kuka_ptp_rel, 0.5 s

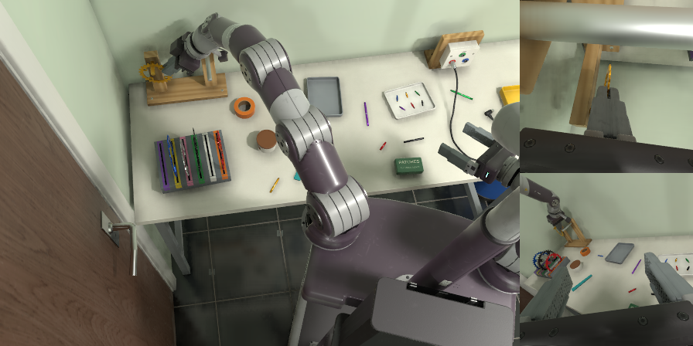R joints 19 -4 62 124 -78 -78 -169, 333 -57 259, 51 83 -21, 81 -55 -22, 94. L joints 43 64 0 64 124 -43 -81, 420 698 159, -15 64 -75, -98 -21 1, 2. Torso joints 741. Base. Camera -344 248 1365, 40 10 -91, 25 -97 0

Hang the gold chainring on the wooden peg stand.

R: PTP_REL {A1 0.09, A2 0.03, A3 0.01, A4 -0.02, A5 -0.09, A6 -0.02, A7 -0.01}
L: PTP_REL {A1 -0.36, A2 -0.99, A3 0.19, A4 0.93, A5 -0.16, A6 -0.18, A7 0.44}
L: GRIP(20.2)
